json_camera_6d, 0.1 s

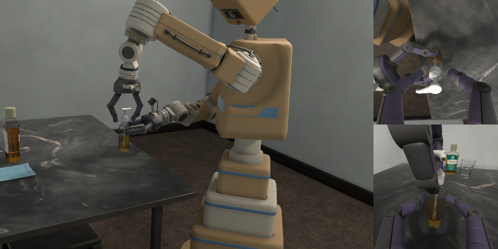R -215 22 1318, -77 30 -57, -64 -25 73, 29, tips 0 -23 145, 0 23 146. L -214 -24 1302, -15 90 40, -85 9 -52, 47, tips 0 32 146, 0 -32 146. Camera 460, 6 -96 -27
{"right": {"position": [-0.215, 0.022, 1.318], "rotation": [-0.078, -0.923, -0.378, -0.636, -0.246, 0.732], "gripper": 0.029, "thumb": [0.000, -0.023, 0.145], "index": [0.000, 0.023, 0.146]}, "left": {"position": [-0.214, -0.024, 1.302], "rotation": [0.506, 0.416, -0.755, -0.850, 0.091, -0.520], "gripper": 0.047, "thumb": [0.000, 0.032, 0.146], "index": [0.000, -0.032, 0.146]}}

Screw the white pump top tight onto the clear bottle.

{"right": {"position": [-0.215, 0.024, 1.320], "rotation": [-0.081, -0.921, -0.382, -0.636, -0.247, 0.731], "gripper": 0.015, "thumb": [0.000, 0.003, 0.133], "index": [0.000, -0.015, 0.127]}, "left": {"position": [-0.214, -0.025, 1.304], "rotation": [0.552, 0.275, -0.787, -0.831, 0.100, -0.548], "gripper": 0.046, "thumb": [0.000, 0.032, 0.146], "index": [0.000, -0.031, 0.146]}}
